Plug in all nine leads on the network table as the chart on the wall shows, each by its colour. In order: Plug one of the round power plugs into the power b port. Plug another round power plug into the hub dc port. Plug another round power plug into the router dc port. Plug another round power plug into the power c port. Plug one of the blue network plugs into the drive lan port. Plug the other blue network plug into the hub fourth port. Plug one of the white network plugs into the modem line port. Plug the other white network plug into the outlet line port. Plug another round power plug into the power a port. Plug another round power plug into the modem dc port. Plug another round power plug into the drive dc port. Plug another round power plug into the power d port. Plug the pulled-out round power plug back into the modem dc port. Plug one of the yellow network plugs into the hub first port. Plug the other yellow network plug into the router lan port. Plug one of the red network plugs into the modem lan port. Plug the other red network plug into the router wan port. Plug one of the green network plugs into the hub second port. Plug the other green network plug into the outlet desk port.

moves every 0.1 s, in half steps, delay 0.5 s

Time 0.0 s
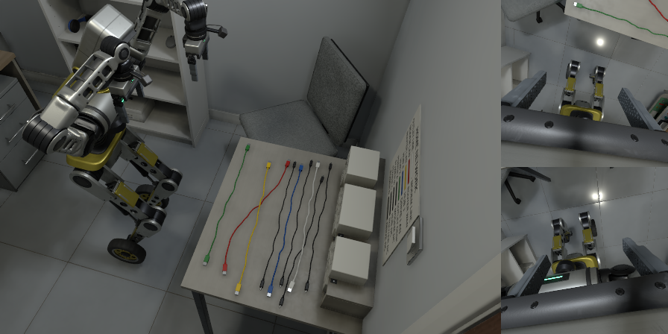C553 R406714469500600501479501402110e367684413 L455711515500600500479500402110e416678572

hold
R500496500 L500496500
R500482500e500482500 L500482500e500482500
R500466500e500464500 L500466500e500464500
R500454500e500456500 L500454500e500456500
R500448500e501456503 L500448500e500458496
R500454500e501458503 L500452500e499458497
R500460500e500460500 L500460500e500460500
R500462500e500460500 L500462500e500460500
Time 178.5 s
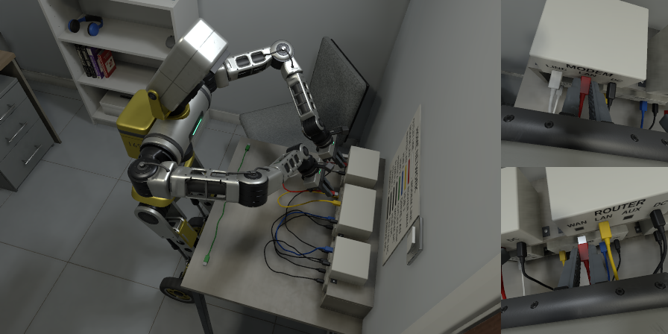C553 R572786439562576482473500404014e500716395 L588786472563576483473500404014e525713540

L499500502500500500509
hold
hold
R503500499 L495496501
R507502500 L481492505
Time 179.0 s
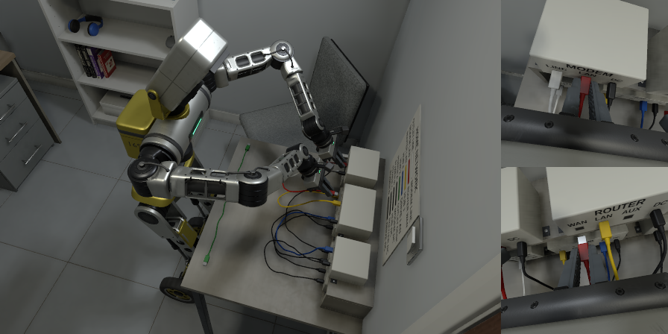C553 R572786439562576482473500404014e500716395 L588786472563576483473500404024e525713540

R512502500 L465486512500498500500
R513502498 L448480520500492500500
R511500497 L435474531500486500500
R511500497 L426472542500476500500
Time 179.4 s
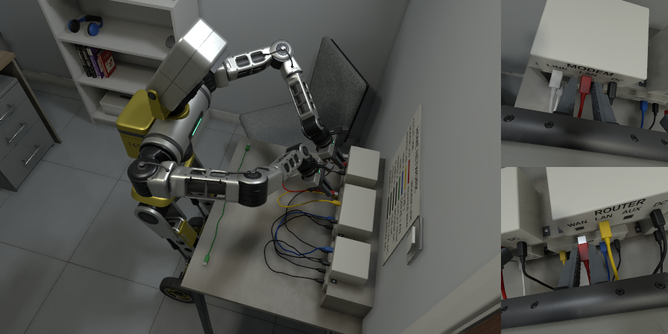C553 R572786439562576482473500404014e500716395 L588786472562576483473500404023e525712541

R511500497 L429476553500466500500
R512500496 L443488559500462500500
R512500496501498498500 L460498562499462502500e487498518
R514500497 L472506565501464503500
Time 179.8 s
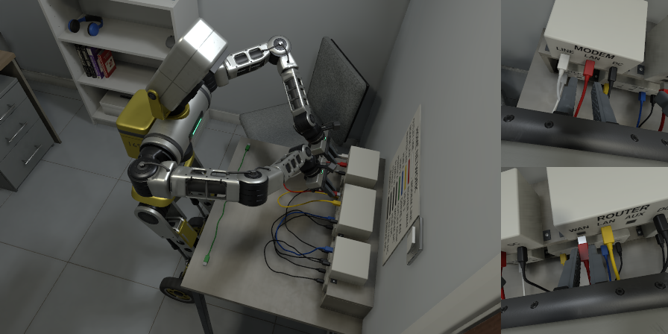C553 R575786439562576482473499404014e500717396 L577782477564576486478500402023e522711547

R516500496499500497500 L479510562502466501500
R516500496 L483510555502468501500
R520500494 L488508544501474503500
R525500494 L493506531499482502500
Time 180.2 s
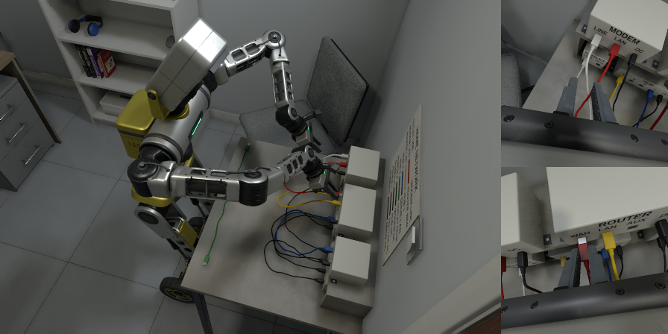C553 R577786438562576483473500404014e500717396 L564778489565576503505499400023e518710554

R522500495 L496504519500490500500
L499504509
hold
hold
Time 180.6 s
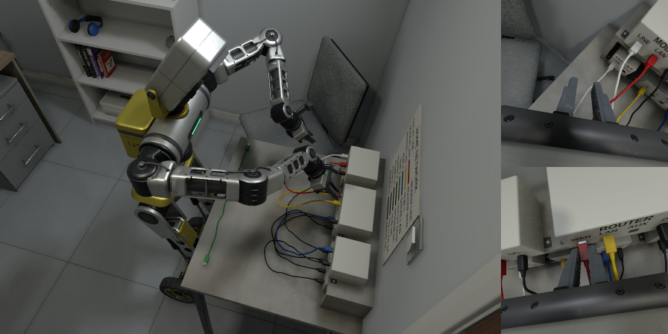C553 R578786438562576482473500404014e500718397 L560780501562577518528500404023e515711558

hold
hold
hold
L507504500
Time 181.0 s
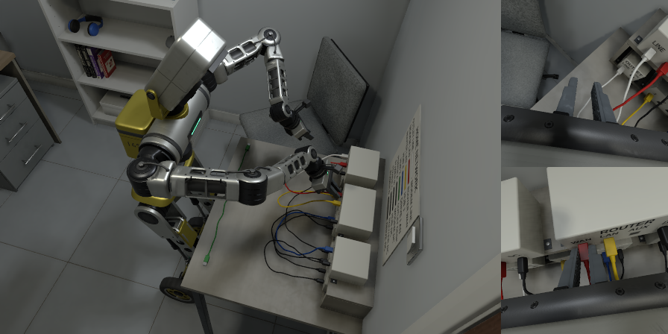C553 R579786438562577482473499404014e500718397 L559780504561576521532500405023e515712559

L508504498
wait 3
R514500497
R508500498
R503500499501500498500
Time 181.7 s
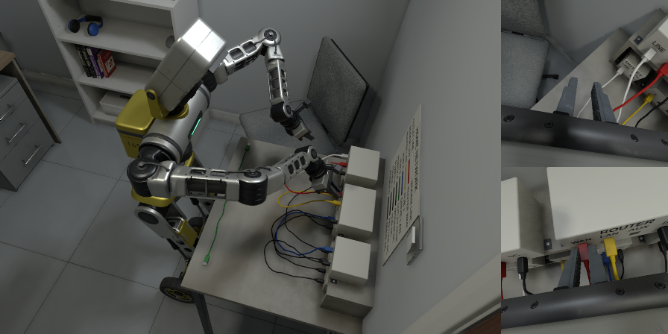C553 R579786438562577482473499404014e500718397 L559780503561576521532500405023e515712558

R497500501
R496500502
hold
hold
R500500500
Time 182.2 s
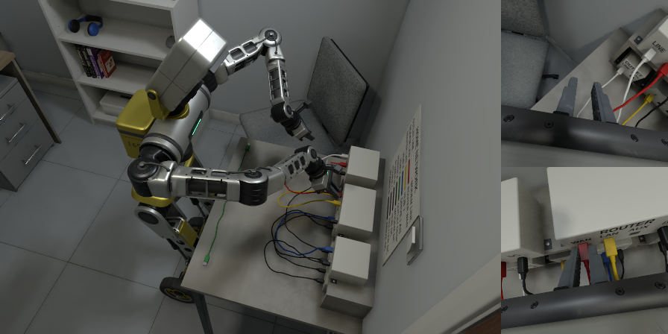C553 R579786438562576483473500404014e500718397 L560781503561577521532500405023e515712558

hold
hold
hold
R498500499500500500510
R498500499500500500509
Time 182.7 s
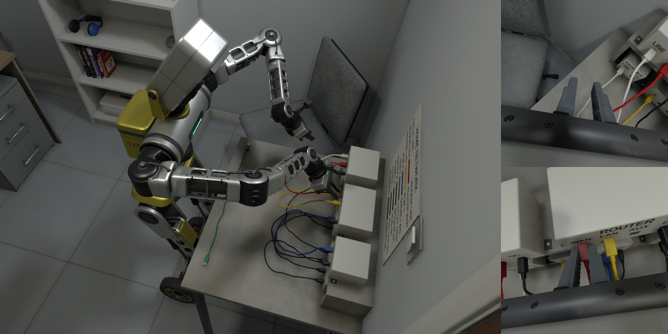C553 R579786438563576483473500404014e500718396 L560781503561577521532500405023e515712558

hold
hold
R495498501 L496502502500498500504
R481492505 L486506503500492500500
R464484509 L470510507500486500500
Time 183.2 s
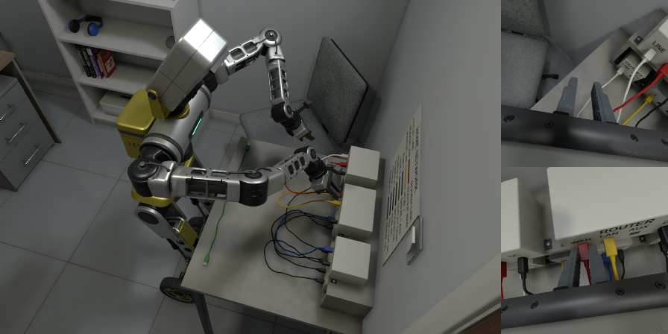C553 R578787438563576483473500404023e500718396 L560781503561577521532500405023e515712558

R446478507500498500500 L453516512500480500500
R428476503 L439522517500472500500
R414474492500496500500 L426526518500466500500
R405478483502500501504 L418528520500464500500
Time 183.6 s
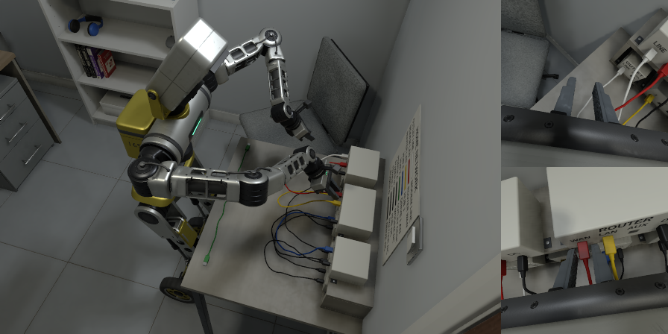C553 R576786438563576483473500404023e500717395 L558781504560577522534500406027e515712558

R406492469499514502500 L415530521502464501500
R412506463499528502500 L417530522502462501500
R422516460500534500500 L417530522500462500500e513534478
R427522458500538500500 L415530521500462500500e511538478
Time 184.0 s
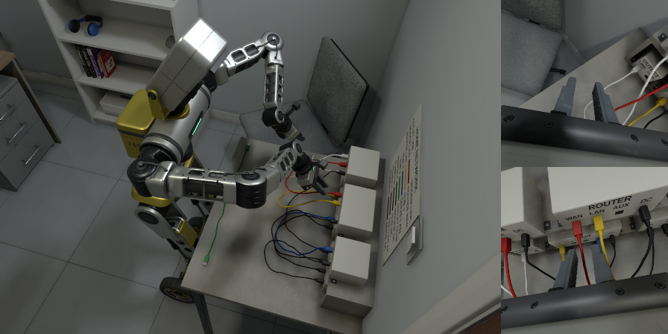C553 R561781438563576484475500403023e498709388 L545786507555577533552500415027e517716555

R427522458499538502500 L416532519500462500500e514528469
R429520459499538502500 L419534519500462500500e512530472
R429520459500538500500 L421540518500464500500e503544479
R428522461500536500500 L427548517499468502500
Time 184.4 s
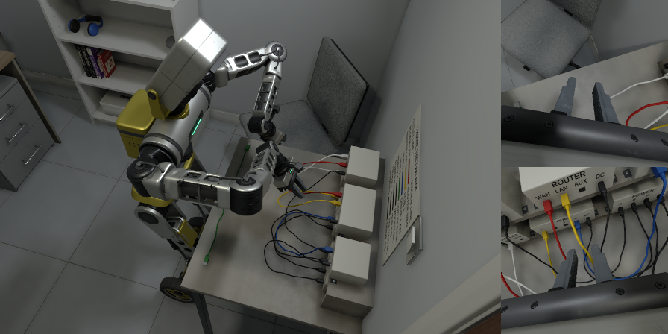C553 R542780431560576474460501408024e496707382 L527792512544576548574500433027e520723550

R429520462500536500500 L440550515500472500500
R428520461501538503500 L451548512500478500500
R428520461501538503500e498514492 L465536507500484500500
R428520464500536500500e500502500 L479524504499490502500
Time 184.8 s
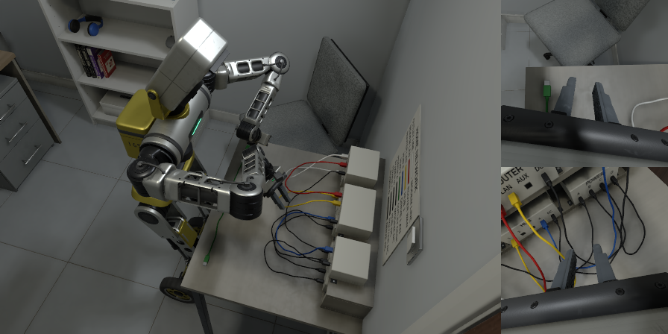C553 R526785422550576458435501424027e496711381 L509800516529576558590500456027e522732545

R428520464500536500500e500498500 L492512502
R427520463500538500500e499498497 L499502502500500500500
R427520463500538500500e496510491
R428520464500538500500 L500500500
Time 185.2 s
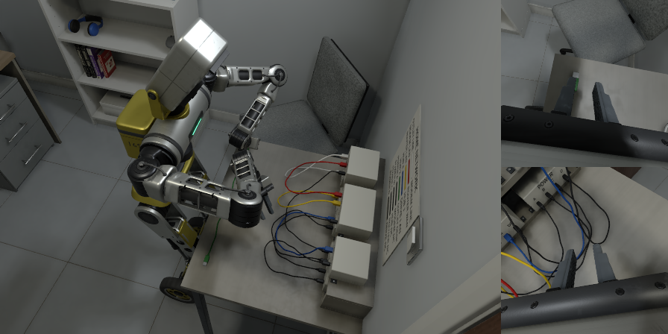C553 R511789413536577447417500445027e496715378 L498810519519576562596500472027e521741543

R428522464499538502500
R427524466499536502500
R431528470500534500500
R436532475500534500500
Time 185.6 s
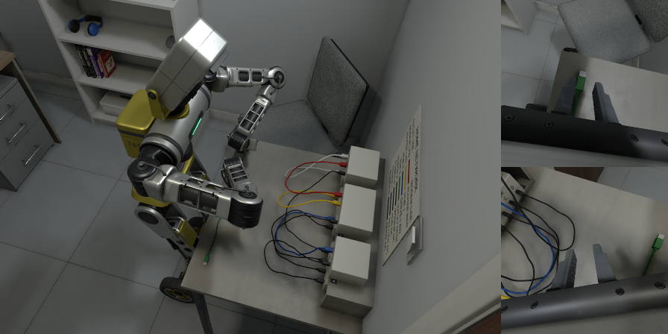C553 R494794405520577439405501470027e495716377 L496811519517576562596500473027e520743543

R442534479502530501500
R448534482502528501500
R453536486500526500500
R460534490500522500500
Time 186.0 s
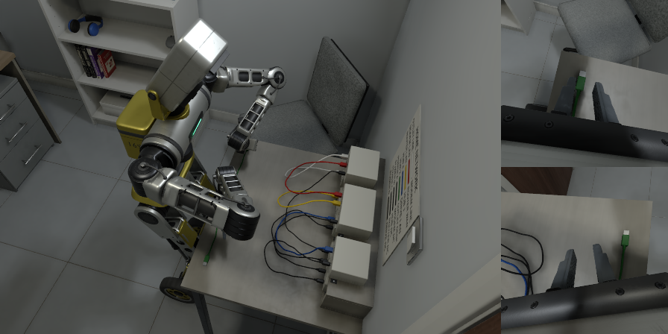C553 R479799398502577436400500497027e492723371 L496811519517576562596500473027e520743543

R469526493500516500500
R481518496500510500500
R492508498
hold
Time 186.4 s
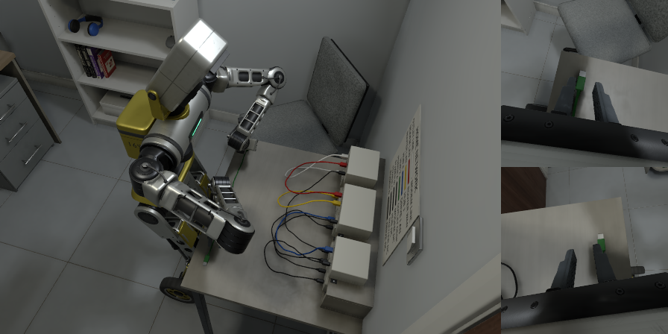C553 R467807394488577437402500519027e488731366 L496811519517576562596500473027e520743543

hold
hold
hold
L497498501
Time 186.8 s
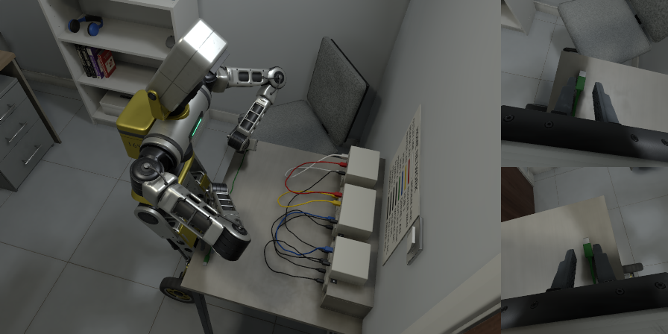C553 R462811393483577438404500527027e487735365 L497811519517576562596500473027e520743543

hold
L497498501
hold
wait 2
R498514496 L500510504
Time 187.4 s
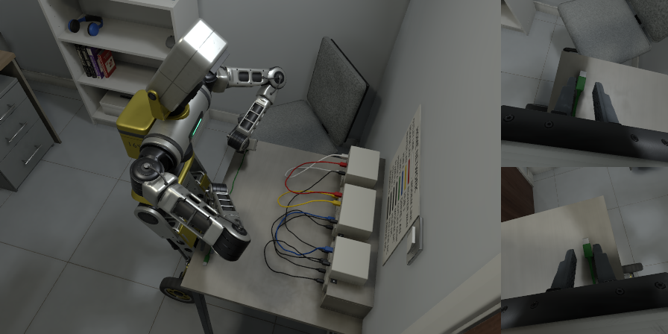C553 R462811393483577438404500527027e487735365 L496811519517576562596500473027e520743543

R496530491 L502520508
R496538488 L503530511500502500500
R496538491 L503536511
R498534496 L501532510498502499500
R501524498 L501526505
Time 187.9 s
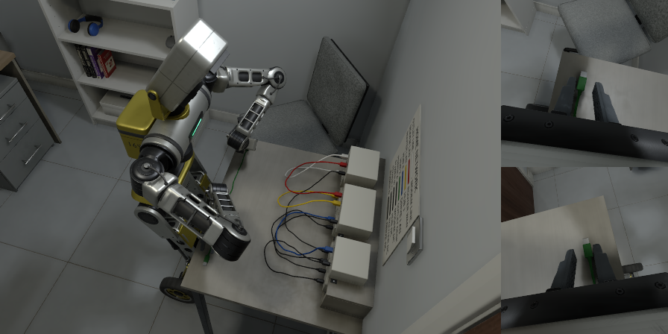C553 R462812392483577438404500527027e486735365 L496811519517576562596500473027e520743543

R500514500 L501520503
L500516500
L499510497
hold
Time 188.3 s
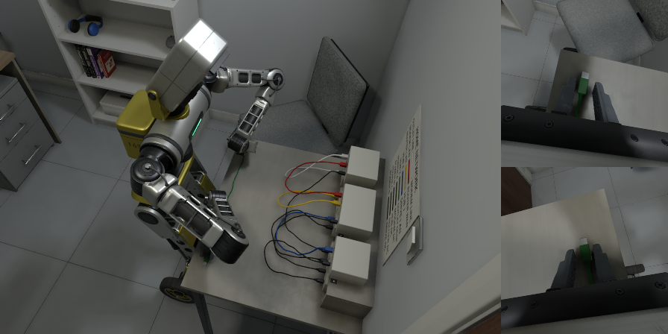C553 R461820390483577438404500527027e485740365 L496818522518577562596500472027e519745544

hold
R500502500500500500473 L501504498499500502473
hold
L498504499
